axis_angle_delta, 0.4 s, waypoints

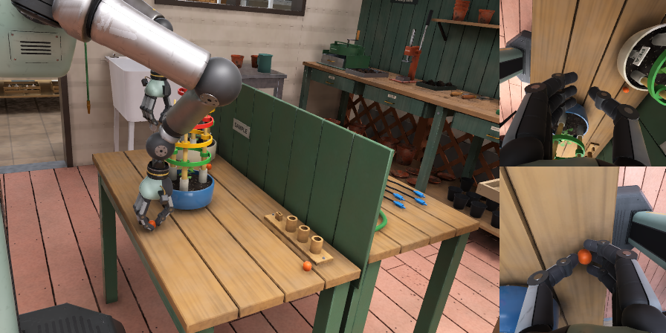R 310 -120 741, -7 3 -100, -100 0 7, 17, tips 0 -14 143, 23 11 145, 0 20 147, -23 12 145. L 449 279 923, -3 1 -100, 97 23 -3, 17, tips 0 18 145, 23 -17 146, 0 -17 147, -23 -17 146. Base. Camera -14 -1138 1363, 49 79 -38, 87 -49 10

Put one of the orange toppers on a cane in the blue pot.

right position: 0.0 -0.1 0.9; rotation: -0.07 0.13 -0.99 0.5; gripper: 0.2; thumb: 0.0 0.6 -0.2; index: 0.0 0.0 0.0; middle: 0.0 -1.2 -0.4; ring: 0.0 0.0 0.0
left gripper: 1.8; thumb: 0.0 0.0 0.0; index: 0.0 0.0 0.0; middle: 0.0 0.1 0.0; ring: 0.0 0.0 0.0
base: 0.0 0.0 0.0
